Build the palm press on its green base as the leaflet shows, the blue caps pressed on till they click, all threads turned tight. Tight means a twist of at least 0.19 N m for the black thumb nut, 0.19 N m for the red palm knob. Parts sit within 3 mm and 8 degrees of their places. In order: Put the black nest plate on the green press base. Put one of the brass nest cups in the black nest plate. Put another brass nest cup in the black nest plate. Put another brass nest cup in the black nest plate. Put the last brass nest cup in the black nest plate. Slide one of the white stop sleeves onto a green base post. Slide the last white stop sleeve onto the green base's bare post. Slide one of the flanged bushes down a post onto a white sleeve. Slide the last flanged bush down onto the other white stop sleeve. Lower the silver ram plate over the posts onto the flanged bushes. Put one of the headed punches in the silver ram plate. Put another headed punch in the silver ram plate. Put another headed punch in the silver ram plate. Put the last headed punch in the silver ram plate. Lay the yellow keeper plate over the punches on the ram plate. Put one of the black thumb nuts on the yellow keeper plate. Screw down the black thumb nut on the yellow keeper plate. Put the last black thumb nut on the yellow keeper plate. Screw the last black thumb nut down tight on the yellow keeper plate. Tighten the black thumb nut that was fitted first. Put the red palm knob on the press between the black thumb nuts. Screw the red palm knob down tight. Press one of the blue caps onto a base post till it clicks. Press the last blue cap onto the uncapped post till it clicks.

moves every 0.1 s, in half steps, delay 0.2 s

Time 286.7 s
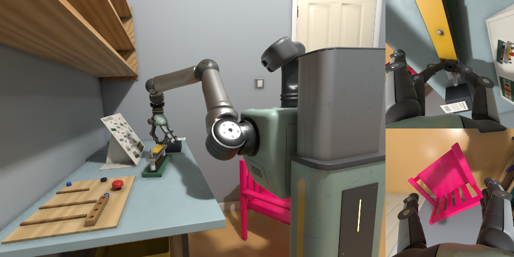C509 R656552544500600500404500472126t500425645i523574647m500574647r477574647e681472473 L453555501500600500426500568020t500521644i523413641m500483646r477414642e517473460

L500498498500564500500t500491497r500501500
L500498498500524500500m500512496r500504502
Lt500492497m500512496r500506503
Lm500511496
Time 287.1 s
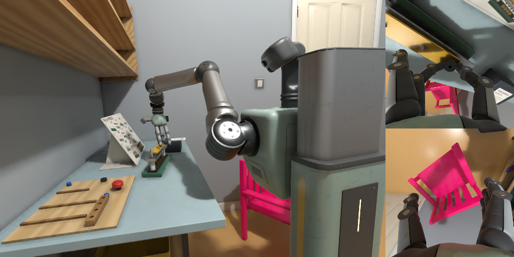C509 R656552544500600500404500472126t500425645i523574647m500574647r477574647e681472473 L453555501500600500458500591020t500521644i523414642m500483646r477417643e518475461

L500498498500498500500t500494498m500509497r500502501
L500498498500494500500t500498499m500503499r500498499
L500498498500486500500t500501500m500499500r500497499
L500498498500456500500
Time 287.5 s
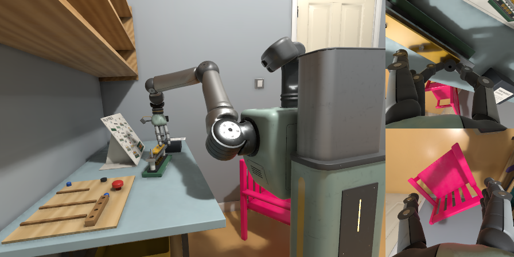C509 R656552544500600500404500472126t500425645i523574647m500574647r477574647e681472473 L453555501500600500456500590021t500521645i523414642m500482646r477420644e517475461

L502500498502424500500t500501500e492482483
L500500498502410500500t500501500m500499500
L500498498500408500500
L500498498500408500500t500501500
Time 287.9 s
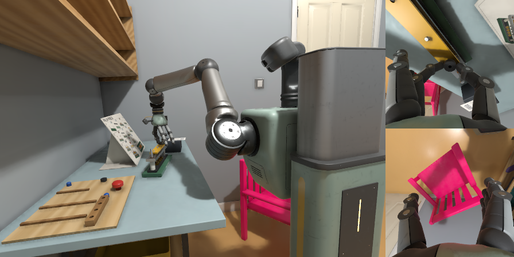C509 R656551544500600500404500472126t500425645i523574647m500574647r477574647e681472473 L453555501500600500419500559024t500522645i523414642m500481646r477417643e516471458

L500500498500408500500t500501500
L500500498500410500500
L500500498500410500500i500492495m500499500r500491494e494492489
L500498498500408500500i500488491r500486491e498502500
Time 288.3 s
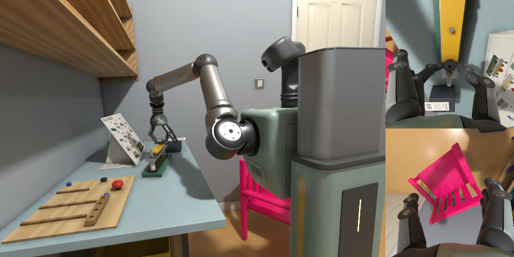C509 R656552544500600500404500472126t500425645i523574647m500574647r477574647e681472473 L453555502500600500400500494025t500523645i523414642m500480646r477417643e515468454

L500498498500408500500m500498500r500485490e499504504
L500498500500408500500i500490492r500489492e497502503
L500498498500414500500i500493494r500494495
L499500496500448500500i500495496r500496496
